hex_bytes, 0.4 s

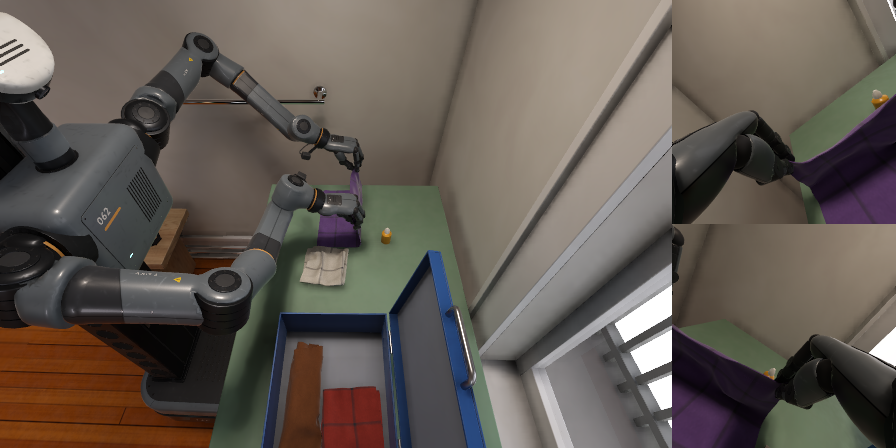R 39 713 634, 36 93 9, 93 -36 -3, 0, tips 15 40 124, 24 50 125, 6 50 125, -13 48 121. L 51 706 855, 38 93 -1, -92 38 3, 0, tips 16 -40 124, 24 -50 125, 6 -48 125, -13 -48 121. Base. Camera 825, -2 76 65, 100 2 0

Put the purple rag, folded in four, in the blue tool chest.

7EA69A8867AC80B7FDFFF80080080080080080080080080080080080080C96F89183C8087FCFFF800800800800800800800800800800800800800800800
